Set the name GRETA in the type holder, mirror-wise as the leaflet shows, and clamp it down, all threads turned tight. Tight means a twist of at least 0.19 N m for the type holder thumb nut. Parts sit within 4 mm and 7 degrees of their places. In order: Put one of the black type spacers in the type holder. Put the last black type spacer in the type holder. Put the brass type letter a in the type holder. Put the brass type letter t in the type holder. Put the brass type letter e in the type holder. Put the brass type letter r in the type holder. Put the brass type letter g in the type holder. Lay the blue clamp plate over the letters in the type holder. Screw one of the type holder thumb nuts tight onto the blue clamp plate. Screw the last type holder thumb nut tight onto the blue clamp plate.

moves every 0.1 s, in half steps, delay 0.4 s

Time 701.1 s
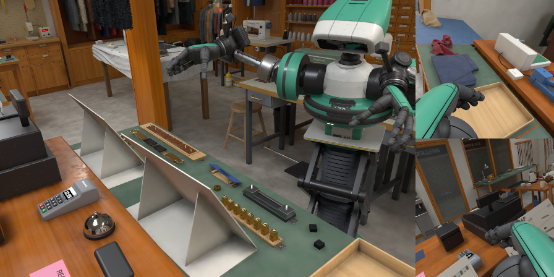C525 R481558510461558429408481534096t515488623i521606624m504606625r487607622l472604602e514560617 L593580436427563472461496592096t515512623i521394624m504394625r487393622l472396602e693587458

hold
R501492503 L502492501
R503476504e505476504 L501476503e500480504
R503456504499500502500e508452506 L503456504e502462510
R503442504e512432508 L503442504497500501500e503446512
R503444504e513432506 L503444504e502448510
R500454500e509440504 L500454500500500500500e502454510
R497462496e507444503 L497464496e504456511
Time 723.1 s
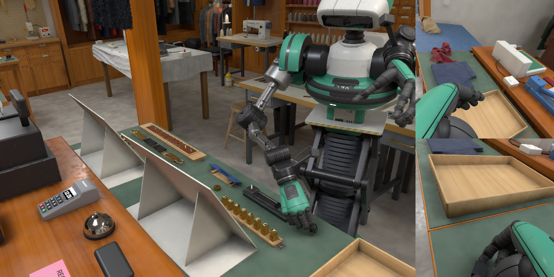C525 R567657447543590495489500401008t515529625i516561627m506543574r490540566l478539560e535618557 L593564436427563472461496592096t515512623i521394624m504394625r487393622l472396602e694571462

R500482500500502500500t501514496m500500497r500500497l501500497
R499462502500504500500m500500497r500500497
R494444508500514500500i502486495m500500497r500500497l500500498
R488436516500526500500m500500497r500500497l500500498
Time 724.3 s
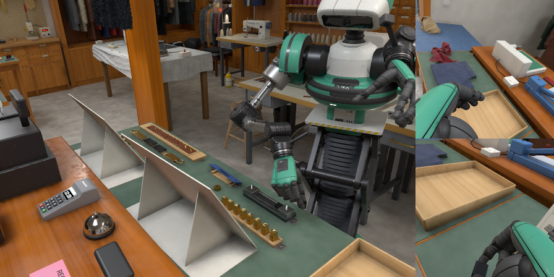C525 R560642455540590483463499407007t515530624i516560626m506544565r491540558l479540552e529618568 L593564436427562472461496592096t515512623i521394624m504394625r487393622l472396602e694571462

R440512580503536499500e489480579
R452524563503530499500e498486565
R470538539500518500500e503494544
R485542517
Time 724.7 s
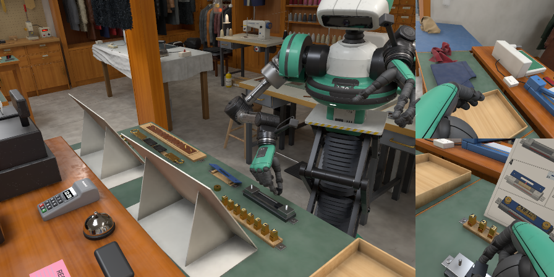C525 R546642472534590472438499422007t515530624i516560626m506545563r490541557l478541551e524618588 L593564436427562472461496592096t515512623i521394624m504394625r487393622l472396602e694571462

R495530506502502501500
R499512502
hold
hold
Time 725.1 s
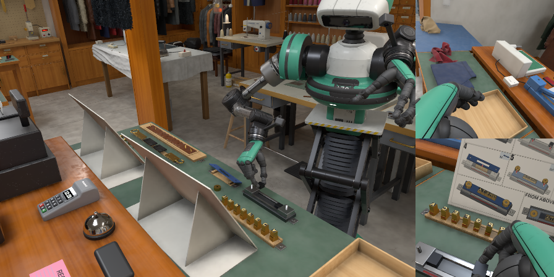C525 R534646487527590465421500439007t515530624i516560626m506545563r490542556l478542551e523615602 L593564437427562472461496592096t515512623i521394624m504394625r487393622l472396602e694571462

hold
R500502500
R499506497498498499500
R500510496
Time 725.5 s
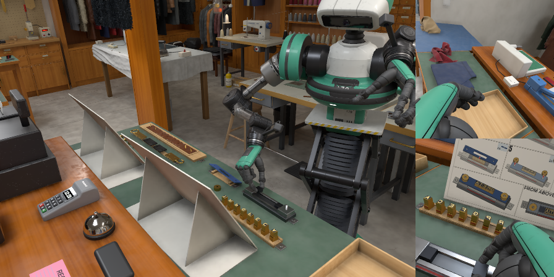C525 R533650488527590465420500440007t515530624i516560626m506545563r490542556l478542551e524615603 L593564436427563472461496592096t515512623i521394624m504394625r487393622l472396602e694571462

R501510498
R500510500
R500512500
R500512500
R500512500
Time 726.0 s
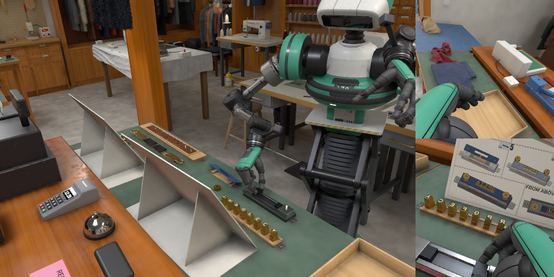C525 R533651487527589465421500439007t515530624i516560626m506545563r490542556l478542551e524615603 L593564436427563472461496592096t515512623i521394624m504394625r487393622l472396602e694571462

R500500500
R500498500
hold
hold
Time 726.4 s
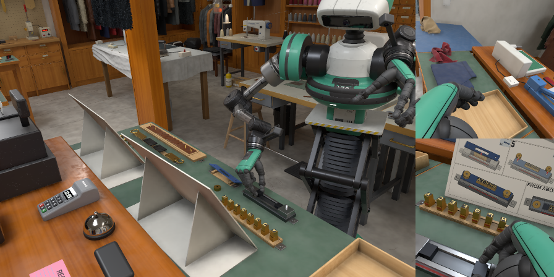C525 R533653487527589464421500439007t515530624i516560626m506545563r490542556l478542551e525616603 L593564437427562472461496592096t515512623i521394624m504394625r487393622l472396602e694571462

hold
hold
R499500502
R498500504
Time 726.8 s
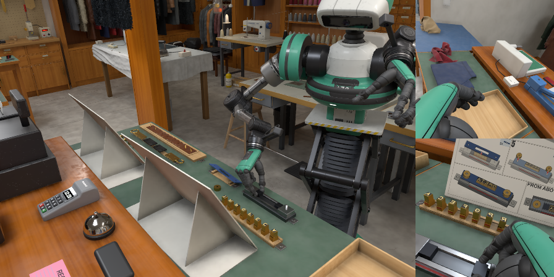C525 R533653487527589465421500439007t515530624i516560626m506545563r490542556l478542551e525616603 L593564436427563472461496592096t515512623i521394624m504394625r487393622l472396602e694571462

R497498505
R497498505
hold
hold
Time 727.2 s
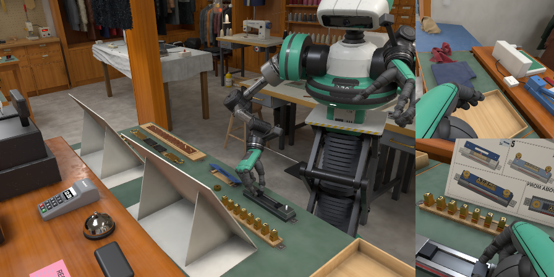C525 R533653487527589465421500439007t515530624i516560626m506545563r490542556l478542551e525616603 L593564436427562472461496592096t515512623i521394624m504394625r487393622l472396602e694571462

R497500501t501510498i502490497r500501500
Rt500503499i500497499
Rt500499500i500501500r500499500
Ri500501500r500499500
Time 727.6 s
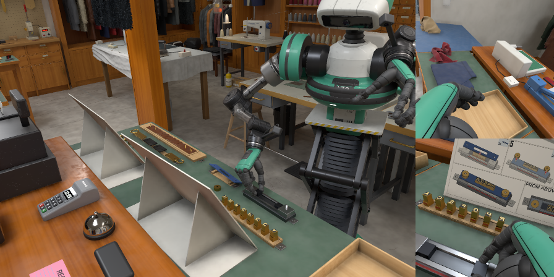C525 R533653488527589465421500439007t516530624i516560626m506545563r490542556l478542551e524615604 L593564436427562472461496592096t515512623i521394624m504394625r487393622l472396602e694571462

Rt500499500i500502500
Rt500498500i500502500
Rt499496500i499506500m500500502r500500501l500499501
R500496500r500498503l500499503
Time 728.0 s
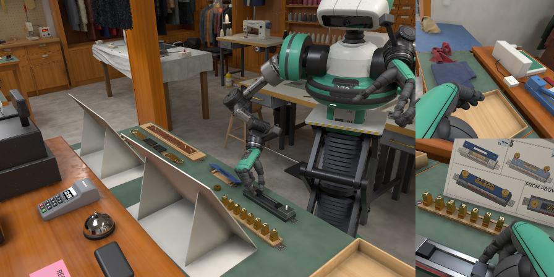C525 R533653488527589465421500439010t516528624i515561626m506545563r490542556l478542550e524615604 L593564436427562472461496592096t515512623i521394624m504394625r487393622l472396602e694571462

R501480498t499499500m500499507r500499506l501498506
R502464492500502500500t500501500m500499504r500499504
R505458467498506499500m500499507r500500503l500500502
R509462435497508496500i500499499m500500505r500500502l500500502
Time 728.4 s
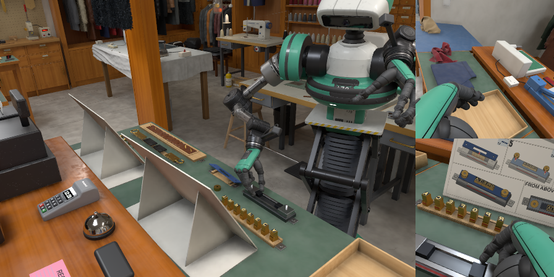C525 R532653488527589465421500439015t516525625i515565626m506545564r490542557l478541551e524615604 L593564436427563472461496592096t515512623i521394624m504394625r487393622l472396602e694571462

R510476409497508496500t500501500m500500505r500500502
R512488397498508499500r500500502
R511494394498508499500r500500502l500500502
R511494394496510498500r500500502
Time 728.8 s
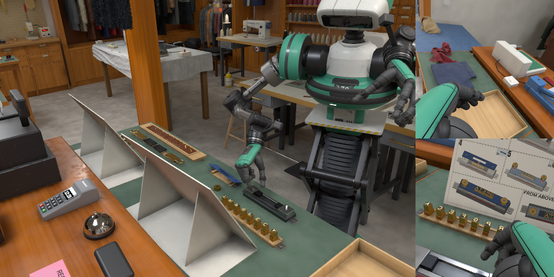C525 R533646484527589463419500441015t515526624i515568626m507543570r490540562l478540556e524616601 L593564437427562471461496592096t515512623i521394624m504394625r487393622l472396602e694571462

R511496394496510498500r500500502e531498397
R512498395496510500500l501500501e532490400
R508498404497510501500
R508504418497508501500
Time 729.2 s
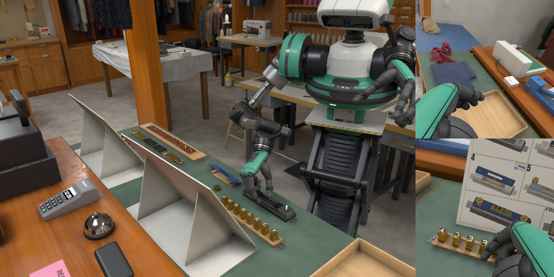C525 R535644463526588461416501446014t515526624i515567625m507543574r490540565l478539558e529622580 L593564436427563472461496592096t515512623i521394624m504394625r487393622l472396602e694571462

R504518444
R502536472498502499500
R498542490498502499500
R498538499
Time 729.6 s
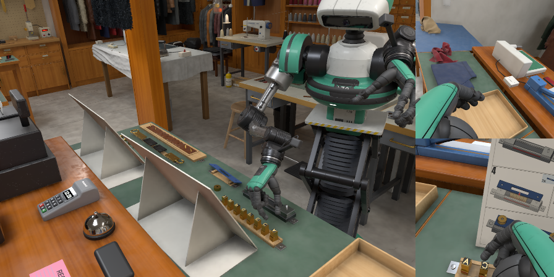C525 R537644443524587458413501451014t515526625i515567625m507543574r490540566l479539560e536620560 L593564436427563471461496592096t515512623i521394624m504394625r487393622l472396602e694571462

R499524502
hold
hold
hold
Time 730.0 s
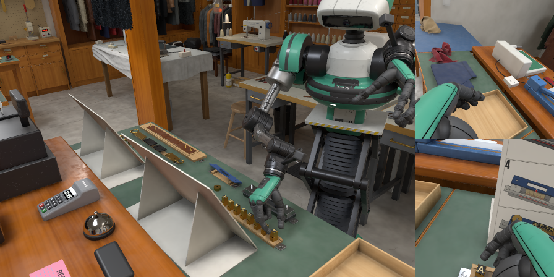C525 R537650437524587457412501453014t515526625i515567625m507543574r490540566l479539560e541620554 L593564436427563472461496592096t515512623i521394624m504394625r487393622l472396602e694571462

R498500499t500503500i500498500
R496500500t500505500i500496500
Rt500505500
Rt499505500i500496500
Rt500505500i501496500
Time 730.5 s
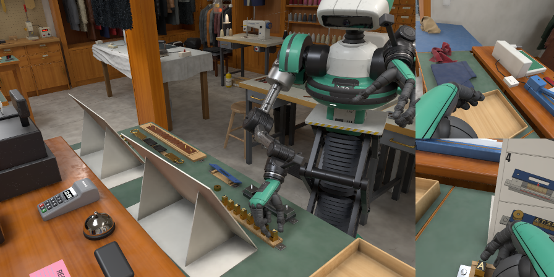C525 R537652437524587456412501453014t515526625i515567625m507543574r490540566l479539560e541621554 L593564436427562472461496592096t515512623i521394624m504394625r487393622l472396602e694571462

Rt500505500i501496500
Rt500505500i500496500
Rt500501500i499500500
Rt500505498i500496499r500500499l500500499
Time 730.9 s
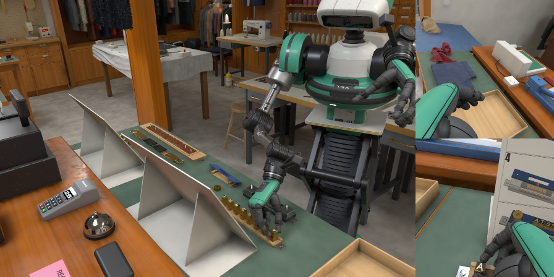C525 R537652437524587456412501453006t515532625i515563625m507543574r490540566l479539560e541621554 L593564436427563472461496592096t515512623i521394624m504394625r487393622l472396602e694571462

R500496500t501510496i502491497m500500497r500500497l500500497
R500482500t501512496i502489496
R506466505500498500500m500500497r500500497l501500497
R524456525500496500500i501489497m500500497r500500497
R537458549500494500500m500500497r500500497l501500498e483508536
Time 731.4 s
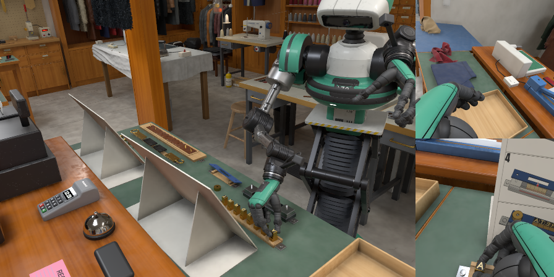C525 R537652437524587456412501453003t515535625i515561626m507544574r490540566l479539560e541621554 L593564436427562472461496592096t515512623i521394624m504394625r487393622l472396602e694571462

R515476576500494500500m500500497r500500497l500500498e469512565
R479494594500494500500e460510589
R453508602500494500500m500500497r500501497l500500498e454506605
R452510601501492498500
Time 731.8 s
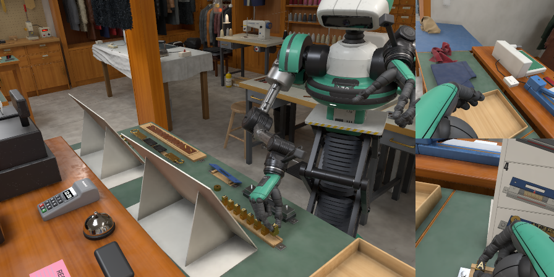C525 R539647439524587457412500452001t515536624i516560625m507544570r490540562l479539556e540621555 L593564436427563472461496592096t515512623i521394624m504394625r487393622l472396602e694571462

R465510592501492498500
R486506580500492500500i502489496m500500497r499501498l500501499
R517504557500494500500
R543504536
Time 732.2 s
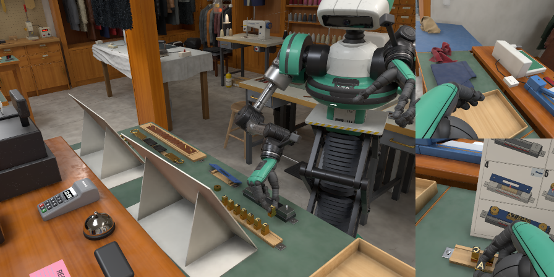C525 R537644456525587457414500448001t515536624i516560626m507544567r491540559l479540554e533623571 L593564436427562472461496592096t515512623i521394624m504394625r487393622l472396602e694571462

R550502520501496498500m500501499r500502499l500501499
R545502513
R527502508
hold
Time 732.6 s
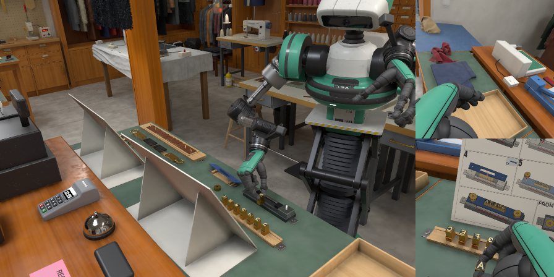C525 R534646472528587459417500444001t515536624i516560625m507544564r490541557l479540552e528621588 L593564436427562472461496592096t515512623i521394624m504394625r487393622l472396602e694571462

hold
hold
hold
R504508495499502502500
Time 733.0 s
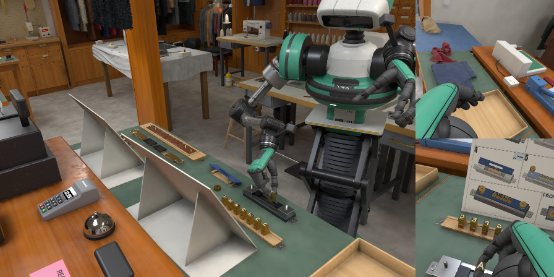C525 R543646475529587459418501443002t515536624i516560625m507545563r490543556l478541551e530623590 L593564436427563472461496592096t515512623i521394624m504394625r487393622l472396602e694571462

R508516493497506501500
R510522494496506498500
R506518496495504497500
R504514497495502497500
R504506497
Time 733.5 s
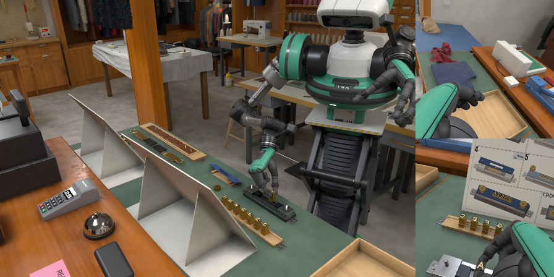C525 R543646475529587459418501443002t515536624i516560625m507545563r490543556l478541551e530623590 L593564436427563472461496592096t515512623i521394624m504394625r487393622l472396602e694571462

R501502498498500499500e496496500
hold
R500500500
hold
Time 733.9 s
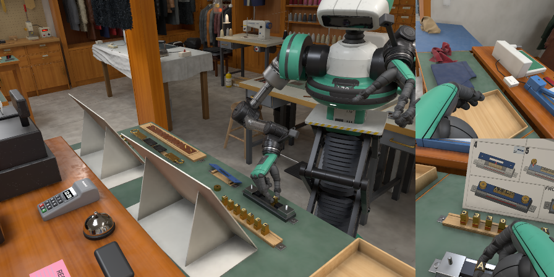C525 R544651474528585456416500446002t515536624i516560625m507545563r490543556l478541551e533625591 L593564436427563472461496592096t515512623i521394624m504394625r487393622l472396602e694571462

hold
R500502500t501506498i501495498
R500502500501500498500t500501500i500499500
Rt500499500i500501500
R500500500500500500500t500498500i500501500
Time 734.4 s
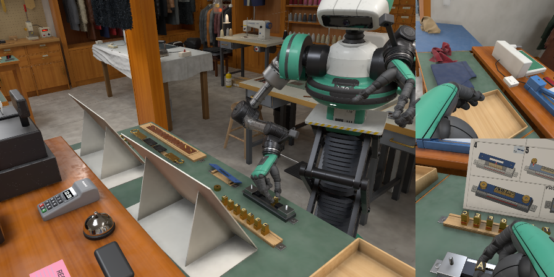C525 R544651473529585455416500446002t515536624i516560625m507545563r490543556l478541551e532625591 L593564436427563472461496592096t515512623i521394624m504394625r487393622l472396602e694571462

Rt500498500i500502500
R501496498t500497500i500503500
R500482500t500493500i499506500m500499504r500498504l500500502
R496464500i499504500r500499504l500499503
R469458505504498502500m499500506r500498507l501498506
R436466509505496504500m499500504
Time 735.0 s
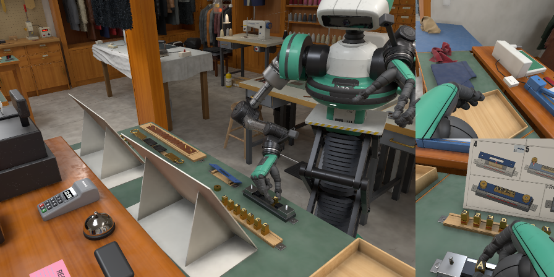C525 R544651473529585455416500446005t515533624i516562625m507545563r490543556l478541551e532625591 L593564436427563472461496592096t515512623i521394624m504394625r487393622l472396602e694571462

R409480514506496505500m500500502r500500503l500500503
R397492515507498503500m500500502r500500502l500500502
R393498515507498503500m500500502r500500502l500500502e465460519
R395498516506498505500m500500502e467460518
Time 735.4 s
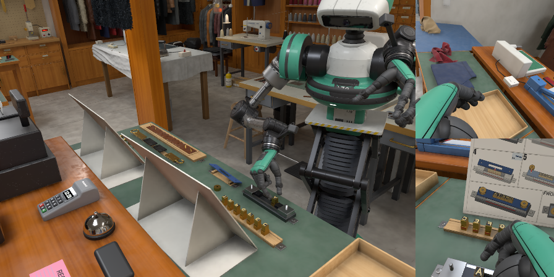C525 R542646474529585456416500445014t515527624i515567625m507544567r490541560l478540555e530624590 L593564436427562472461496592096t515512623i521394624m504394625r487393622l472396602e694571462

R404498516506498505500m500500502r500500502
R418504514505498504500m500500502
R446518507m500500502
R471534504502500501500m500500502
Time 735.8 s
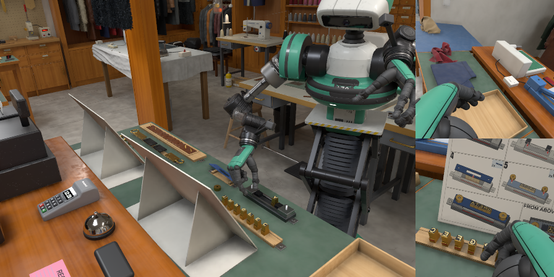C525 R523643476527588461418500443014t515526624i515567625m506544570r490541565l478539558e523616593 L593564436427562472461496592096t515512623i521394624m504394625r487393622l472396602e694571462

R490542502m500500502
R497538501
R500524500
hold
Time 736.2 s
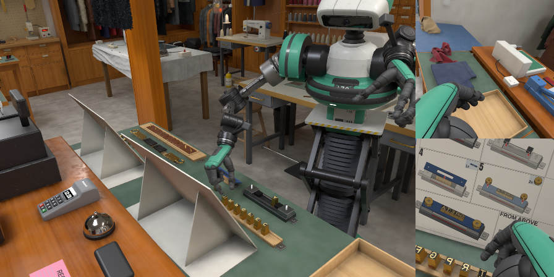C525 R506644479525590464418499442014t515526624i515567625m506543572r490541566l478540559e519611595 L593564436427562472461496592096t515512623i521394624m504394625r487393622l472396602e694571462

R500500500
hold
hold
R502500501t500505500i500495500
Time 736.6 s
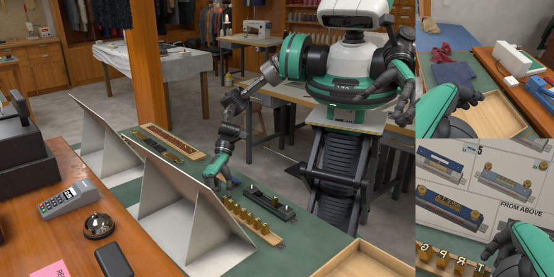C525 R505652479525590464418500442014t515526624i515567625m506543574r490541566l478540559e521613595 L593564436427563472461496592096t515512623i521394624m504394625r487393622l472396602e694571462

hold
Rt500505500i500495500
Rt500504500i501494500
Rt500504500i501495500
Rt500505500i501494500
Rt500502499i500497499
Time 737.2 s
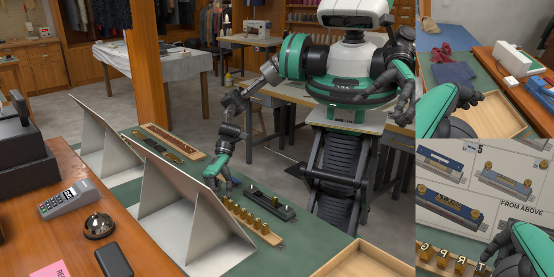C525 R505652479525590464418500442011t515529624i515565626m507543574r490541566l478540559e521613596 L593564436427563472461496592096t515512623i521394624m504394625r487393622l472396602e694571462

Rt501506498i501493498m500500499r500500498l500500499
Rt501510496i502489496m500500497r500500497l501500497
R500496500t501512496i502489496
R502480501t501512497i502488496m500500497r500500497
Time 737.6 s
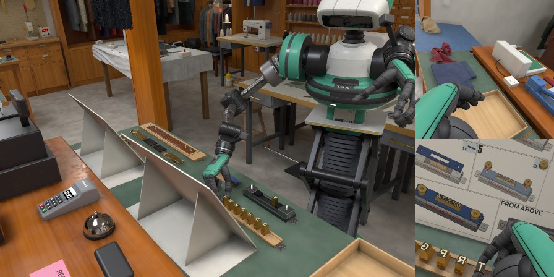C525 R505652479525590464418500442003t515533625i516559626m506543574r490541566l478540559e521613596 L593564436427563472461496592096t515512623i521394624m504394625r487393622l472396602e694571462

R507464503t501512497m500500497r500500497l500500498
R530456516m500500497l500500498
R557460525m500500497r500500497l500500498
R579478498m500500497l500501498
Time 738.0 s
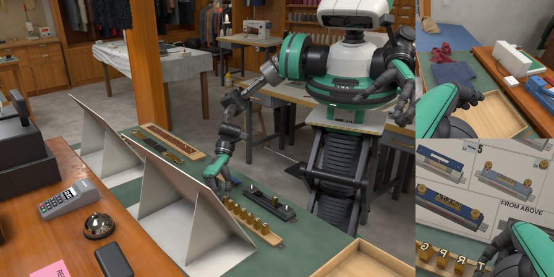C525 R505652479525590464418500442002t515534624i516558626m507544572r490541564l479540557e521613596 L593564436427563472461496592096t515512623i521394624m504394625r487393622l472396602e694571462

R588496460m500500497r500500497l500501498e518530453
R591508439
R588510447m500500497r500501498l500501498
R581512479
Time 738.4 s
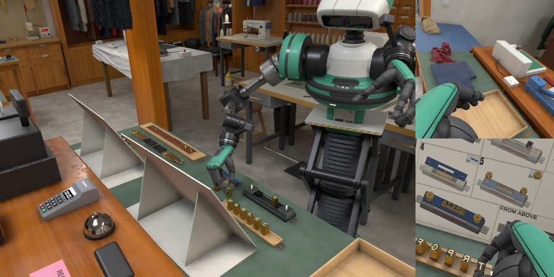C525 R511645482525590464418500442002t515534624i516558626m507544568r490540561l479540555e520611598 L593564436427563472461496592096t515512623i521394624m504394625r487393622l472396602e694571462

R573512510
R558510528t502511497m500501499r499501499
R543508527
R524504516
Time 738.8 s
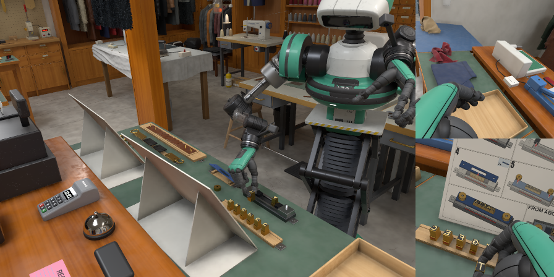C525 R526645474525590464418500442002t515534624i516558626m507544565r490540558l479541553e525618588 L593564436427563472461496592096t515512623i521394624m504394625r487393622l472396602e694571462

hold
R500500500500500500500
hold
hold
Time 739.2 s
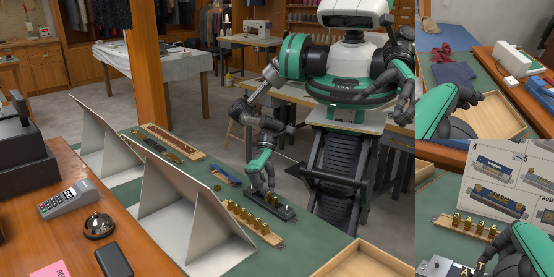C525 R540647476525590464418500442002t515534624i516558626m507545563r490542557l478541551e528622589 L593564437427562472461496592096t515512623i521394624m504394625r487393622l472396602e694571462

R503504499500504500500
R504508497501506498500
R505514498499506497500
R502512501496502498500
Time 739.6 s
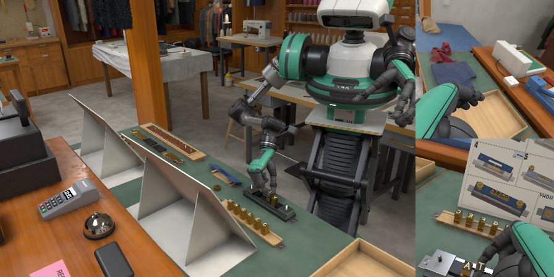C525 R541648477525590464418500442003t515534624i516558626m507545563r490542557l478541551e529622590 L593564436427563472461496592096t515512623i521394624m504394625r487393622l472396602e694571462

R503510499496500498500
R501504498496500498500
hold
hold
